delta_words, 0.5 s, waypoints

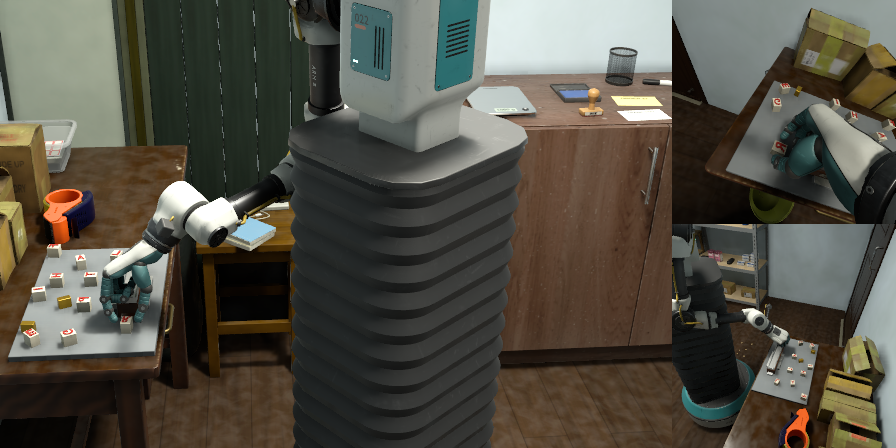R -365 919 1413, 1 94 -34, -100 0 -3, 16, tips 15 25 124, 15 69 126, 6 44 74, -10 40 66, -22 39 60. Base. Camera 1712, 1 46 89, 100 -1 0

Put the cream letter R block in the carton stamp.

R right 1 down 9 tipaway 0 close 8t500506500i500494500m500500500r500500500l501500499 B500500500
